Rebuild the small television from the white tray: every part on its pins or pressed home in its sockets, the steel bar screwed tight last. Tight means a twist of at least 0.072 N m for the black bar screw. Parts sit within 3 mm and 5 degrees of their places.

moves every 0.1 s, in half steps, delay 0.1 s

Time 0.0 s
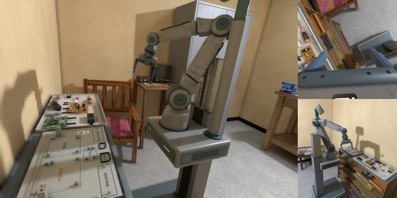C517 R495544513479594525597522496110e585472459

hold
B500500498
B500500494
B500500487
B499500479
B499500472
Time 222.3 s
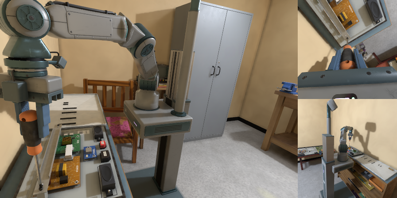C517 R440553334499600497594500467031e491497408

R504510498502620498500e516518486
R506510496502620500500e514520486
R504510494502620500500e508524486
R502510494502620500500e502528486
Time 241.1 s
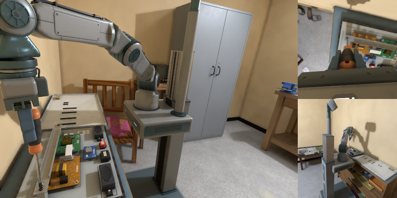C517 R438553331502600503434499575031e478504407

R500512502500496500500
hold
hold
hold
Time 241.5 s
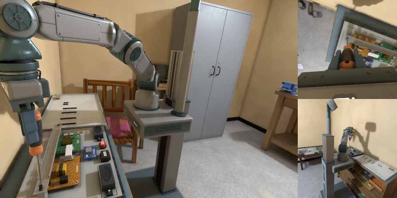C517 R439554331502600502430500571031e478503408

R498508502502548500500
R496510504502594500500
R496510504502614500500
R498510506502616500500
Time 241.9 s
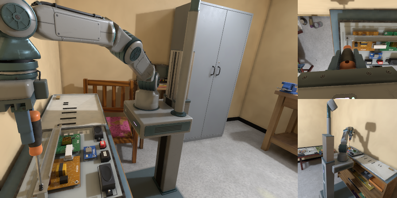C517 R438554332503600501475500597031e479502408

R500510506502616502500e526488495
R500510506502616502500e530492495
R502510504504616500500e528496497
R502510504502618500500
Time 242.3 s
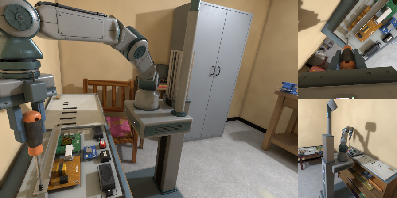C517 R438554333503600498555500584031e484499408

R504510504502618500500
R504510504502616500500
R504510502502616500500
R504510502502616500500e528510489
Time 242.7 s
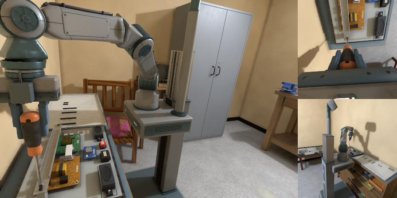C517 R439554334501600496599500515031e489497408

R506510500502618500500
R506510498504618500500
R504510498502616500500
R504510498502616500500
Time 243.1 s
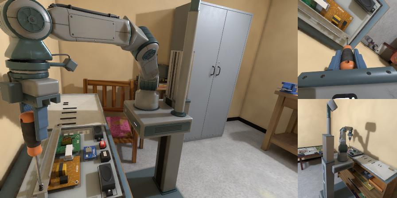C517 R440554334498600497584500445031e493499407

R502510496502618500500e512526484
R502510494502618500500
R502510494502616500500
R500510496502616500500
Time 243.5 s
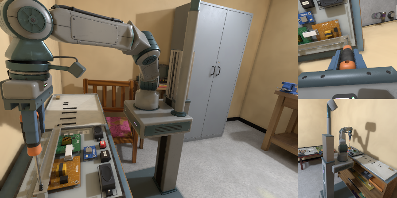C517 R441554333496600499515499401031e495502404

R498510496502618500500
R500500500500492500500
hold
hold
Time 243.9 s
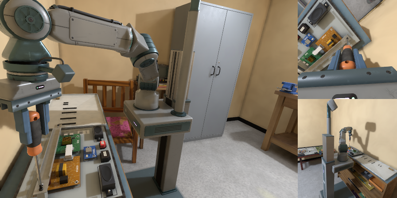C517 R441554332496600500487499401031e494504404

hold
hold
R498506500500506498500
R498510500500516498500
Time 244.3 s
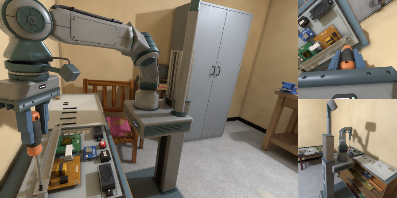C517 R441554332496600500487499401031e494504404

R500510498500526498500
R500510498500530500500
R500510498500530500500
R500510498500528500500
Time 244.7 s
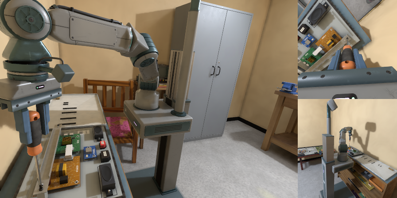C517 R441554332497600500469499405031e493504403

R500510498500520498500e502514494
Re502512494
R500510498
hold
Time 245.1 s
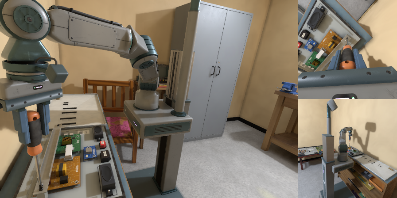C517 R441554332497600500461499408031e493506403

R500510498500500500500
R500502500500490500500
R500496502500476500500
R500490502500472498500
R500484502500474500500
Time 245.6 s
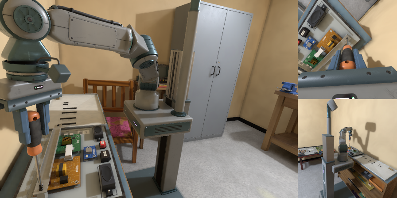C517 R441553332497600500472500404031e493505403

R498480502500482500500
R500478500500490500500
R500466502500504500500
R498458508500516500500
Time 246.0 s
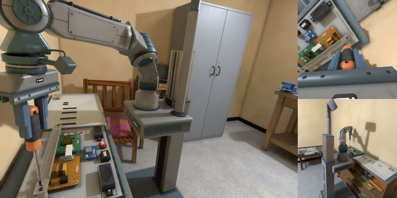C517 R441549332497600500482500402031e491504404

R491466526498526498500
R485482548498530496500
R480492573498532494500
R474498593498536492500e545450527
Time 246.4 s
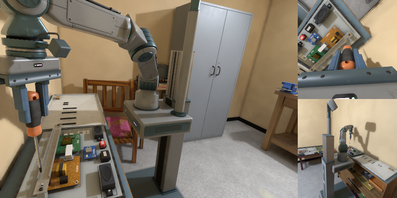C517 R438543339499600499464499407031e495496408

R471500605498538492500e541450529
R469500611498540492500e531452533
R469500617496544494500e525452537
R471500619496548494500e521454537
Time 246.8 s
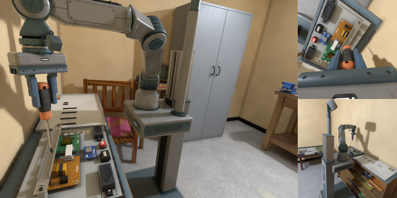C517 R432543361504600496439499421031e502485415

R475500619496550494500e517458538
R475502619494550494500e513462536
R477502621494552494500e513466536
R481500621494554496500e511468534
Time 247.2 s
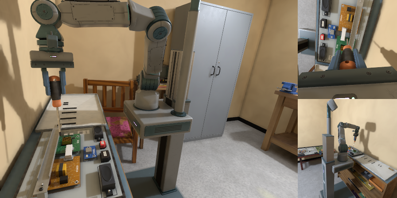C517 R426544387506599489414499448031e506477423

R485502620494556496500e513472532
R485502618494558496500e511476530
R487502618492560498500e511480526
R491502618492560500500e513484520
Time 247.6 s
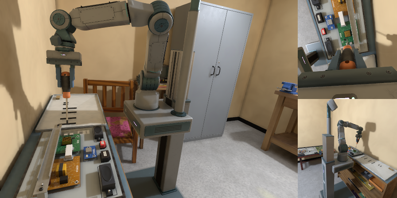C517 R423544409503598482402500483031e507472429

R495502616492560500500
R495502612494562500500
R497502610494564502500
R499502606494564504500
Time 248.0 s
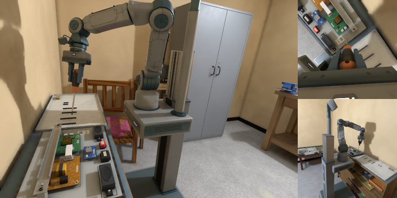C517 R421544434493597476404500527031e509469432

R501502604494562504500
R499504602494564504500
R501504596496564506500
R500504592496564506500
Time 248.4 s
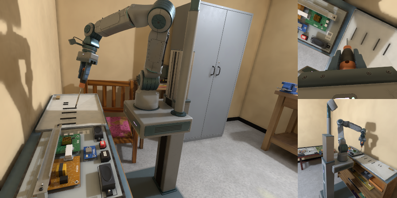C517 R421545459478595478431500572031e509471429

R498502590498562506500
R496504588498562508500
R494504584498562508500
R494504580498562508500
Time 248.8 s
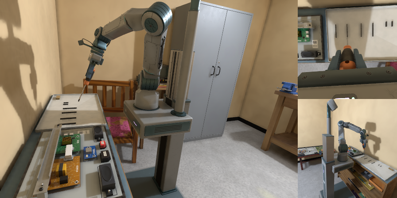C517 R421546478464593489471500596031e502476424

R488504578500560508500
R486506576502558508500
R484504574502556508500
R480504575504556508500e442524490
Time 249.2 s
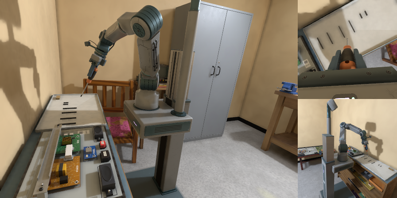C517 R418547493458591504509500600031e494480421

R476504575504554508500e438526494
R474504575504552508500
R472506577506550508500
R468506577506548508500
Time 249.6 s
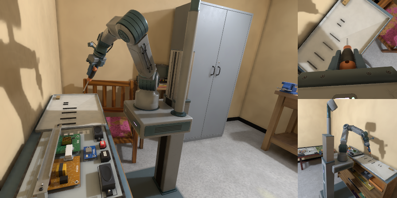C517 R413548511458587525551500586031e476487419

R466506577506544508500
R464504579506542506500
R464504583508540506500
R462508583508538506500
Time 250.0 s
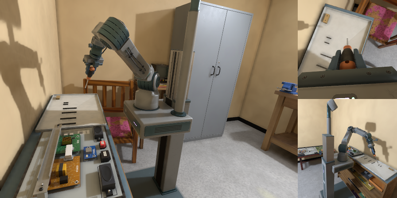C517 R405549527465584541576500565031e458495423

R462516583508534506500
R464528579508530506500
R468550565508528504500e427560532
R475570549506524502500e437566524
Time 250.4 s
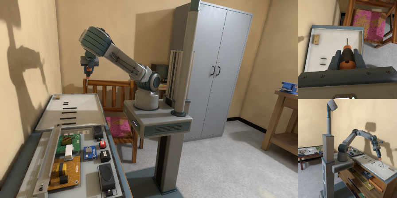C517 R398553543473581552589500546031e444501430

R485580528e456554515
R494580514
R500564504
R500546500
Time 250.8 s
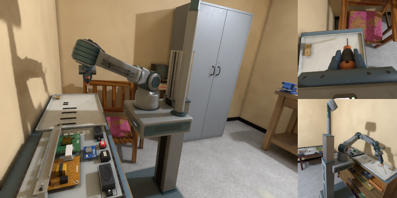C517 R395571550478579557593500537031e433514434

R500524498
R502508498
R502502498500500500500
hold
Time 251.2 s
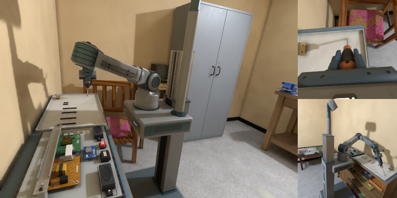C517 R395575550477579558593500537031e433515433

R500500500498500500509
hold
R502502498
R510512492500502500500
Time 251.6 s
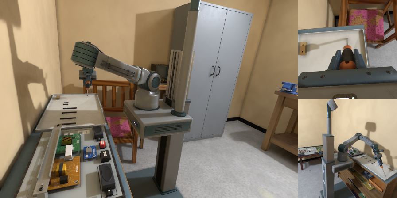C517 R395575550477579557593500537032e433514433

R518522482
R519530473498502498500
R515534470e513520472
R511536472
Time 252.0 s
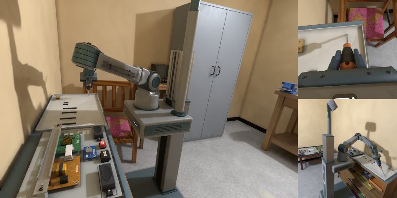C517 R397579547478579557593500536032e435516431

R511540472
R511540474
R509542476
R507542478e507528480
